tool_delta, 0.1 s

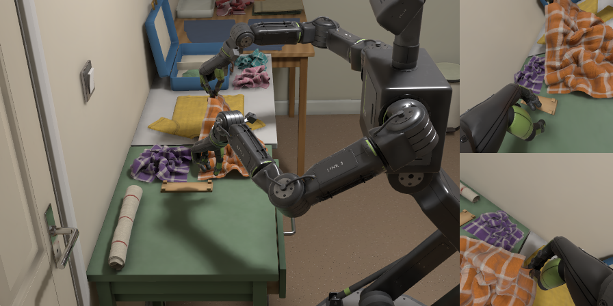R -88 854 1900, -1 100 0, -100 -1 7, 0, tips 14 35 123, 23 45 124, 6 46 125, -10 43 56, -22 42 51. L -86 958 1578, 0 100 -1, 69 -1 -72, 26, tips 15 -28 123, 24 -68 125, 6 -69 124, -10 -40 65, -21 -39 59. Base. Camera 1828, -2 50 87, 100 3 0

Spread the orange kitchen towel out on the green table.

R500499462500500498500t507539478i494484491m497481487r500500500l500500500 L521479509500500500507t499505502i500497501m500497501r500500501l501501501 B500500500
